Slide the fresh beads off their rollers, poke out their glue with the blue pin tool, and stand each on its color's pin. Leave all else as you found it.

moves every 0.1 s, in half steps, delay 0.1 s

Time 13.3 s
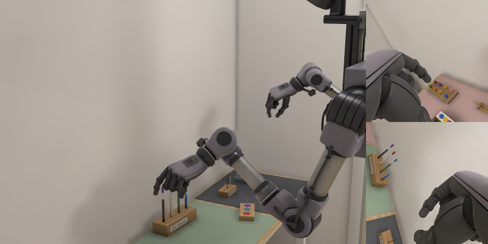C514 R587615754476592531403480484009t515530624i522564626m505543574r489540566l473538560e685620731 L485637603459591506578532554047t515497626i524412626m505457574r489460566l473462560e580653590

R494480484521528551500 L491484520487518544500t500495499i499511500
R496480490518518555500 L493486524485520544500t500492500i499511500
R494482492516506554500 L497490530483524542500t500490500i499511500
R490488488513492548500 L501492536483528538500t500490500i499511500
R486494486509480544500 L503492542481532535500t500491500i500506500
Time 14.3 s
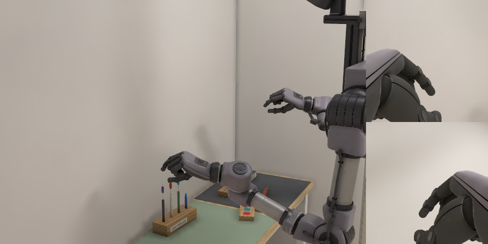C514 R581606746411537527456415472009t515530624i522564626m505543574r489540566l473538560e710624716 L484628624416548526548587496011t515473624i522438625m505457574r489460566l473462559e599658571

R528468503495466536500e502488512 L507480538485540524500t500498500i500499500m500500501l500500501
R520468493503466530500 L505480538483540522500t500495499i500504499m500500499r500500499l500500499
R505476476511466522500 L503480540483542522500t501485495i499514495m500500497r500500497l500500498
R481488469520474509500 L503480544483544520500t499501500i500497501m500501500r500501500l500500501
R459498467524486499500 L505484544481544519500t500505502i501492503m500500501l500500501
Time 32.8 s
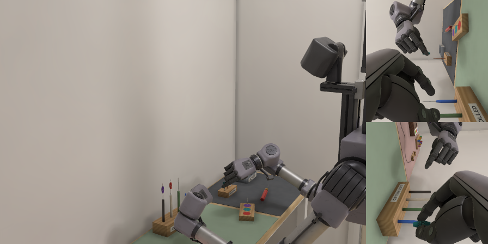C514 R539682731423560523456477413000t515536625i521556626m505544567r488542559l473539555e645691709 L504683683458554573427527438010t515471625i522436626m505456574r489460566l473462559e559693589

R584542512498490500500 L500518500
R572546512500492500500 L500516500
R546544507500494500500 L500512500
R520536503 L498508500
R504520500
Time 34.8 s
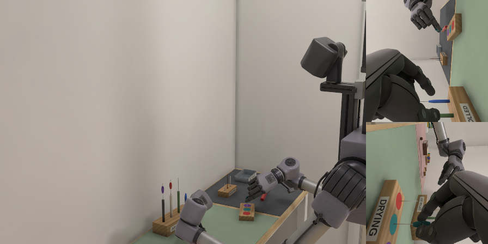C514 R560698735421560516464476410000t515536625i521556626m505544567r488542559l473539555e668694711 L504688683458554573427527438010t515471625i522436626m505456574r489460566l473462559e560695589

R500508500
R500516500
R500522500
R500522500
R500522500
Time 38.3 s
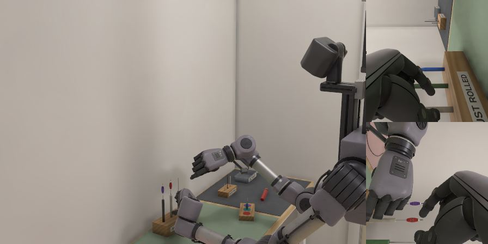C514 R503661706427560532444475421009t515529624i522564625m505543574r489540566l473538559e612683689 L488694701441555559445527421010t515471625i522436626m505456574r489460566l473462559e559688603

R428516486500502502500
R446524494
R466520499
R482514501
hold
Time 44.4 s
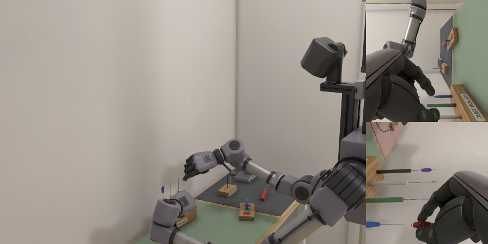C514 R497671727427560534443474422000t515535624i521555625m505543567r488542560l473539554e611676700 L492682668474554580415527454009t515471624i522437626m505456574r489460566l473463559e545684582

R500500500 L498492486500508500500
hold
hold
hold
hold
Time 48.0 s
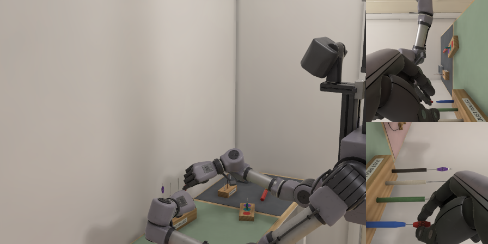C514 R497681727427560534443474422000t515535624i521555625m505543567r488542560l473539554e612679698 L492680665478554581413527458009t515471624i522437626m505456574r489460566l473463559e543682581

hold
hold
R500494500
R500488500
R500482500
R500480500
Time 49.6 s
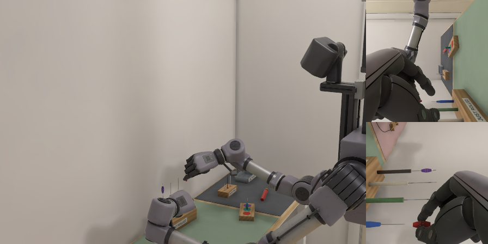C514 R499670727427560534443474422000t515535624i521555625m505543567r488542560l473539554e611676700 L491680665478554581413527458009t515471624i522437626m505456574r489460566l473463559e543682581

R570512498
R586528498
R590534499
R592536499
R594536499t501504500i500494498
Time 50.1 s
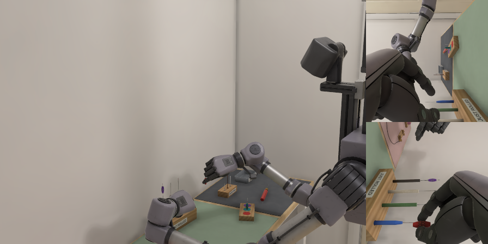C514 R522676726427560534442474422000t515535624i521555625m505543567r488542560l473539554e631691701 L492680665478554581413527458009t515471624i522437626m505456574r489460566l473463559e543682581

R592534499
R594536499
R594538499
R590540499
R580542498
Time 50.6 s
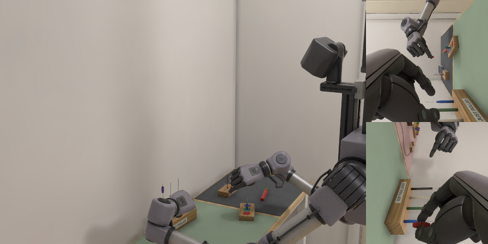C514 R545685725427560534443474422000t515534625i521554625m505543567r488542560l473539554e653697703 L492680665478554581413527458009t515471624i522437626m505456574r489460566l473463559e543682581

R570544498
R544542497
R518536499
R502522500
L498500500
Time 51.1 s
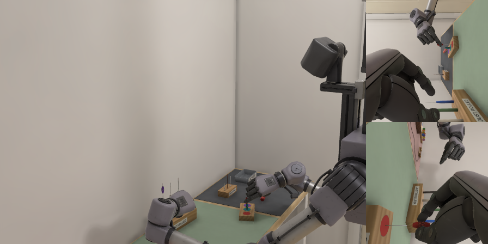C514 R558696724427560534443474422000t515534625i521554625m505543567r488542560l473539554e673699701 L492680665478554581413527458009t515471624i522437626m505456574r489460566l473463559e543682581

R500500502t501506498
hold
R500500500
R502502498504500498500
R502504498508500496500
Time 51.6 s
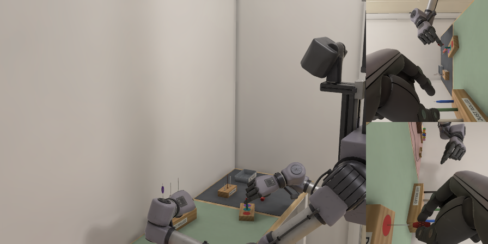C514 R558696724428560534443475422000t515534624i521554625m505543567r488542560l473539554e673699701 L492680665478554581413527458009t515471624i522437626m505456574r489460566l473463559e543682581

R502506500506500496500
R500504498
R500506500
R500508500
hold
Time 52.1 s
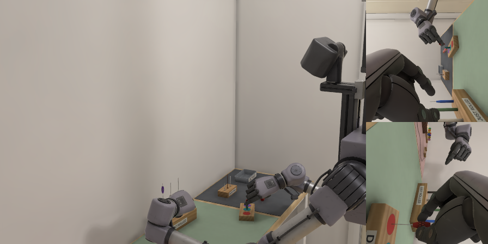C514 R558697724429560536442478421000t515534624i521554625m505543567r488542560l473539554e673699701 L491680665478554581413527458009t515471624i522437626m505456574r489460566l473463559e543682581

hold
hold
R500508500
R500516500
R500520500
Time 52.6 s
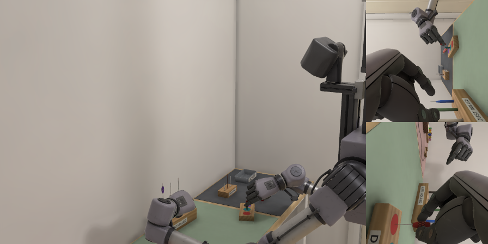C514 R558699724429560536442478421000t515534624i521554625m505543567r488542560l473539554e673700700 L491680665478554581413527458009t515471624i522437626m505456574r489460566l473463559e543682581

R500524500
R500524500
R500520498t501504499i499496499
R500514500t501501500i500499500
R500508500t500499500i500501500
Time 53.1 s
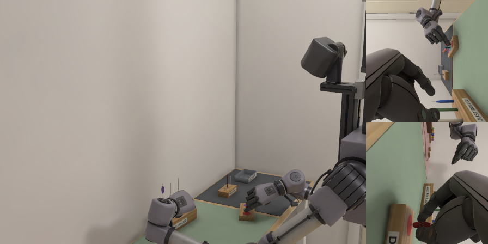C514 R558704724429560536442478421000t515534624i521555626m505543567r488542560l473539554e673701697 L492680665478554581413527458009t515471624i522437626m505456574r489460566l473463559e543682581

R500504500
Rt500499500
Rt500499500i500501500
Rt500497500i500503500
Rt500496500i500504500
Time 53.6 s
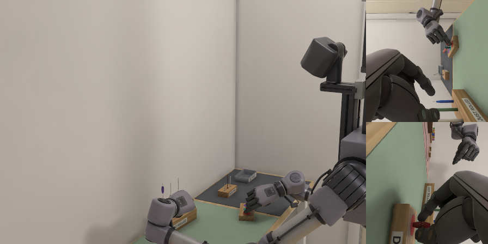C514 R558705724429560536442478421003t515532625i521557626m505543567r488542560l473539554e674701697 L492680665478554581413527458009t515471624i522437626m505456574r489460566l473463559e543682581

Rt500498500i500505500m500500503r500499502l500499502
Rm500500505r500499504l500499504
R500496500t500501500m500500505r500499505l500499504 L500500502
R500482500t501500500i500502500m500500504l500500503 L500502506500496498500
R500464500i500502500l500500502 L500506510500492498500
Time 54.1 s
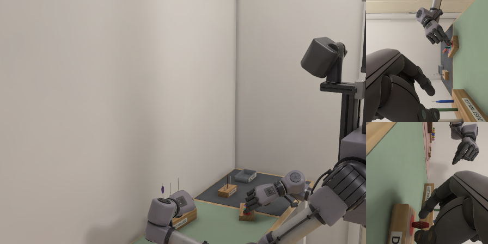C514 R558704724429560536442478421008t515530625i522562626m505543573r489541565l473538558e673701698 L491680665477555581414527457009t515471624i522437626m505456574r489460566l473463559e543682581

R492452498t500499500 L500510514500490500500
R480446491r500499501 L499512520500486502500
R457444479 L497512524500482500500
R435442468 L495514526500478500500
R425446464498500502500 L495516528500478500500
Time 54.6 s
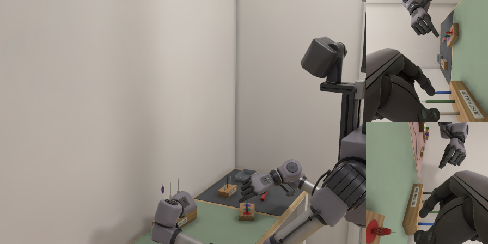C514 R552691721429560536442479421009t515529625i522564626m505543574r489540566l473538559e666700700 L491683670468555577420527447009t515471624i522437626m505456574r489460566l473463559e546685582

R421450460 L497516530502478500500
R421454460498500500500 L497518532502476500500
R421452462498500500500 L495518532500476500500
R421452462 L493518534500478500500
R419452462498500502500 L491518538500478500500
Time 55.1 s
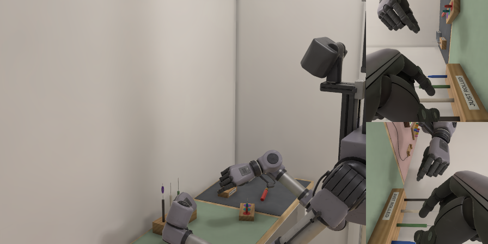C514 R529677711429560535442477422009t515529625i522564626m505543574r489540566l473538559e638698691 L489688678451555568434528431009t515471624i522437626m505456574r489460566l473463559e553690585

R421454462 L487520538500478500500
R421454462498500500500 L483520540500482500500
R419454460 L477516537500488502500
R417458462498500502500 L475512531500494502500
R413464463 L479508523500496500500
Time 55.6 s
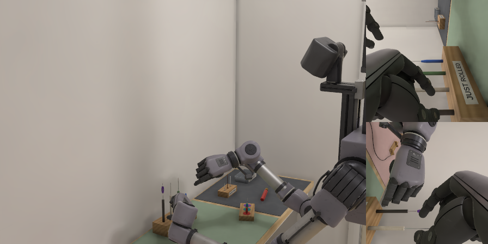C514 R507665700428561534442476422009t515529625i522564626m505543574r489540566l473538559e614688682 L484693689441554560445527421009t515471624i522437626m505456574r489460566l473463559e556690593

R411476467498500502500 L486506516
R419498478
R426516488
R444524494 L500500500
R462522499
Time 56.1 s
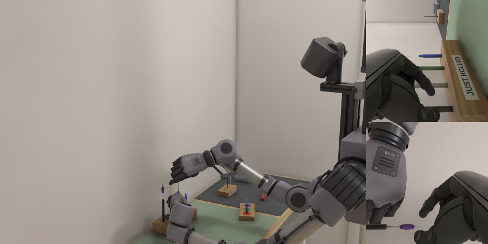C514 R485663694428561534442474423009t515529625i522564626m505543574r489540566l473538559e600675679 L481694691440555559446527420009t515471624i522437626m505456574r489460566l473463559e555688596

R482514501
hold
hold
R490510504 L492504506
R480518507 L484510514
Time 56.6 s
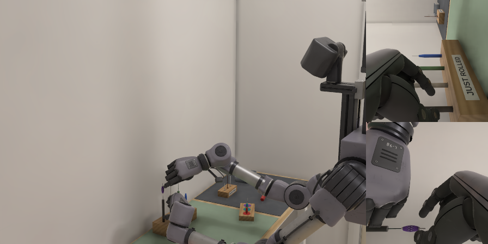C514 R481665694428560534442474423009t515529625i522564626m505543574r489540566l473538559e598672679 L481694691440555559446527420009t515471624i522437626m505456574r489460566l473463559e554688596

R478520509 L479510519
R482518509500498500500 L483510518
R488514508 L488508512
R492508504 L492508508
R496506502 L496502504
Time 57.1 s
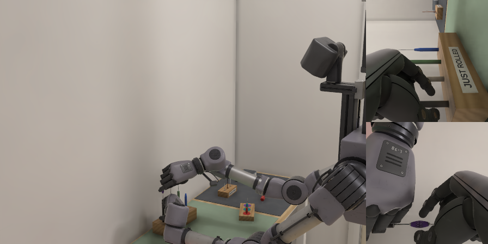C514 R476670696428560533443474422009t515529625i522564626m505543574r489540566l473538559e597669682 L477697696440555559446527420009t515471624i522437626m505456574r489460566l473463559e552684600

hold
hold
Rt500503500i500498500 Lt501498500i500502500
Rt500506500i499495500 Lt500495500i499506500
Lt500495500
Rt500505500i499495500 Lt500495500i499506500
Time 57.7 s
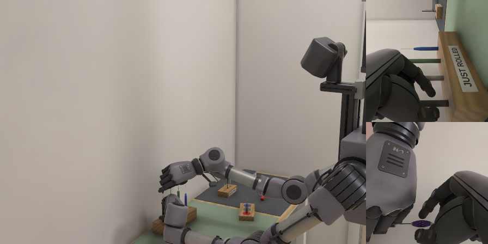C514 R476670696428560533443474422004t515533625i522560626m505543574r489540566l473538559e597668682 L476697696440555559446527420004t515468625i522440626m505456574r489460566l473463559e551683601

Rt500505500i499495500 Lt500499500i499506500
Rt500505500i499495500 Li499506500
Rt501502499i500498499 Lt500498499i499505499
Rt501506498i499494498m500500499r500501498l500500499 Lt501492498i500506497m500500499r500500499l500500499
Rm500500497r500500497l500500497 Li500504497m500500497r500500497l500500498
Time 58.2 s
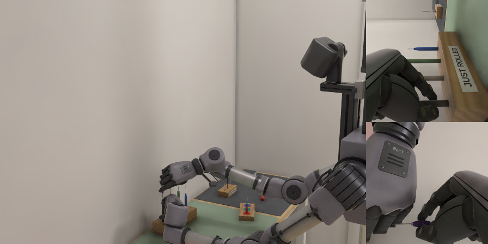C514 R476670696428560533443474422000t515536625i521557626m505543574r489540566l473538559e597668682 L476697696440555559446527420000t514467625i521447626m505456574r489460566l473463559e551683601

Rt501507498i500493498r500500497 Lt501491498i499505498l500500497
Rm500500497r500500497l500500498 Lt501493498m500500497r500500497
Rm500500497l500501498 Lm500500497r500499497l500500498
hold
R500496500m500501498r500501498l500501498
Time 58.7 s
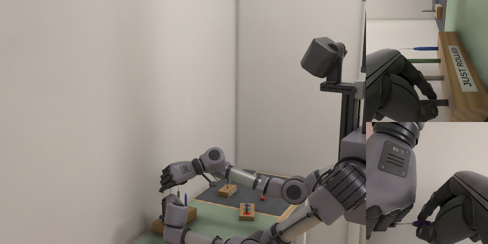C514 R476670696428560533443474422000t514536625i521556626m505543569r489540562l473538556e597668682 L476697696440555559446527420000t514465624i521446626m505456569r489459561l473463556e551683601

R500484500 Lm500500499l500499499
R500470500
R500450500
R500438502 Lt502495499i500505498
R506444510 Lt501498500i500502500
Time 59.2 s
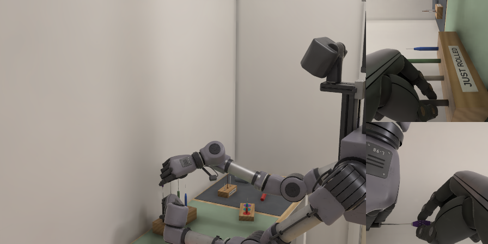C514 R476662696427560533443474422000t514536625i521556626m505544568r488541560l473539554e595666683 L476697696440555559446527420000t514465624i521446626m505456568r488459560l473462555e551683601

R515460522 Lt500501500i500499500
R529480543
R542492561 L502500498t500501500
R552498578 L508498492t500501500i500499500
R556500584 L519496483t500503500i500497500
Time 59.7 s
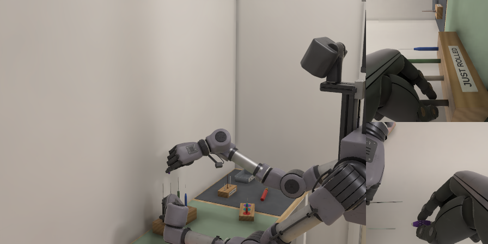C514 R485655709427560533443474422000t514536625i521556626m505544568r488541560l473539554e599666692 L477697695440555559446527420002t514467625i521444626m505456568r488459560l473462555e552684600

R554502580 L529490471500502500500t500506500i501492500m500500502r500500502l500501502
R548506571 L537482463500504500500m500500504r500501503l500501503
R536518555 L537460463500510500500t501502500m500500505r500501504l500500503
R525536537 L533438467500516500500t501499500m500500504r500501503l500500503
R511554518 L527422473500520500500r500500502
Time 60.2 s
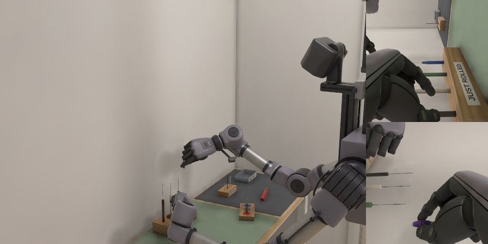C514 R497657726427560533443474422000t514536625i521556626m505544568r488541560l473539554e606669702 L486690687443554562442527423011t515472625i522436626m505456572r489460564l473462558e555690593

R502564504 L523418479500522500500
R500560500 L519420483500522500500r500500501
R500540500 L514430484500518498500
R500522500 L510446490500514498500
L506464494500510500500
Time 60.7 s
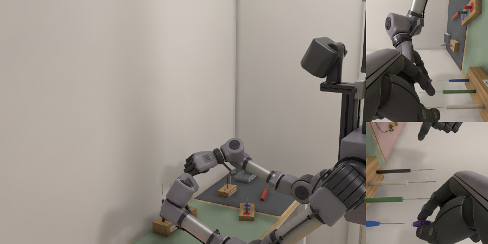C514 R498671727427560533443474422000t514536625i521556626m505544568r488541560l473539554e610675701 L492670682455555571430527435009t515471625i522436626m505456574r489460566l473463559e548685590

L502482496
L500494500
hold
hold
L500500500
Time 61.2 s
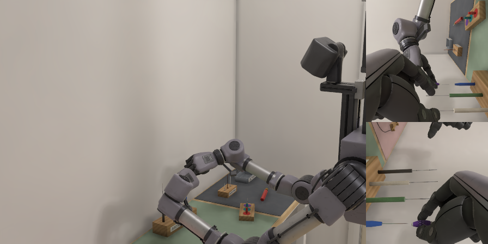C514 R498672727428560533443474422000t514536625i521556626m505544568r488541560l473539554e611676700 L492667681458555572427527437009t515471625i522436626m505456574r489460566l473463559e546683591

hold
hold
hold
R500504500496500502500
R498508500492500504500
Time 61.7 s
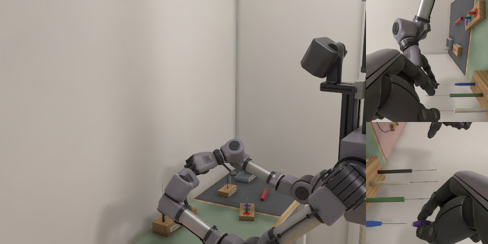C514 R497671727427560533443474422000t514536625i521556626m505544568r488541560l473539554e611676700 L492667681458555572427527437009t515471625i522436626m505456574r489460566l473463559e546683591

R500510500
R500508500
R500508500
R500508500
hold
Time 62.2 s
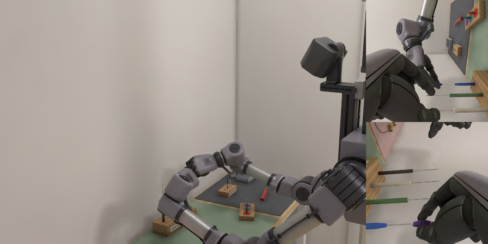C514 R497674727427560531443470423000t514537625i521556626m505544568r488541560l473539554e611676700 L492667681458555572427527437009t515471625i522436626m505456574r489460566l473463559e546683591

hold
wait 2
R500502500
R500506500
R500508500
R500508500
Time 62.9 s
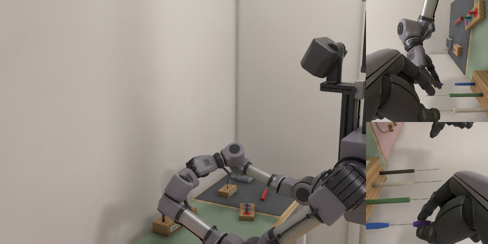C514 R497675727426560531443470423000t514537625i521556626m505544568r488541560l473539554e612677700 L492667681458555572427527437009t515471625i522436626m505456574r489460566l473463559e546683591

R500508500
R500508500
R500508500
R500506500t502506498i499493497
R500506500
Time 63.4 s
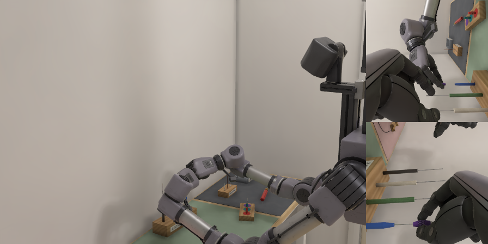C514 R497677727426560531443470423000t514537625i521556626m505544568r488541560l473539554e612677700 L492667681458555572427527437009t515471625i522436626m505456574r489460566l473463559e546683591

R500508500
R500508500
R500508500
R500508500
R500508500
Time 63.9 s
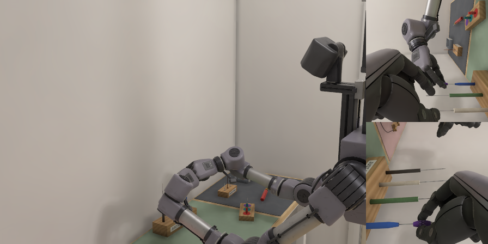C514 R497679727426560531443470423000t514536624i521556625m505544568r488541560l473539554e612678699 L492667681458555572427527437009t515471625i522436626m505456574r489460566l473463559e546683591

R500508500
R500508500
R500506500
R500504500
R500504500
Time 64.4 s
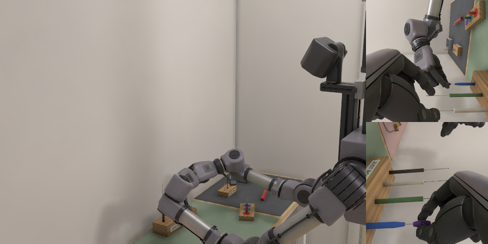C514 R497681727427560531443470423000t514536624i521556625m505544568r488541560l473539554e613679699 L492667681458555572427527437009t515471625i522436626m505456574r489460566l473463559e546683591

hold
hold
hold
R500494500
R500488500
R500482500
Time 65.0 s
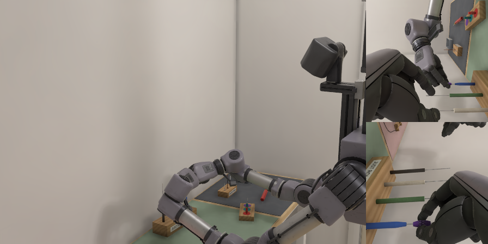C514 R497681727427560531443470423000t514536624i521556625m505544568r488541560l473539554e613679699 L492667681458555572427527437009t515471625i522436626m505456574r489460566l473463559e546683591

R500478500
R500478500
R500484500
R500492500
hold
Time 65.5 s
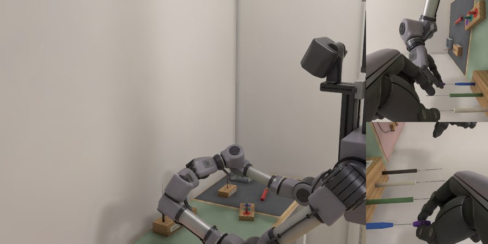C514 R497676727426560531443470423000t514536624i521556625m505544568r488541560l473539554e612677700 L492667681458555572427527437009t515471625i522436626m505456574r489460566l473463559e546683591

hold
R500484500
R502468502
R512466504500498500500
R530476509500494500500
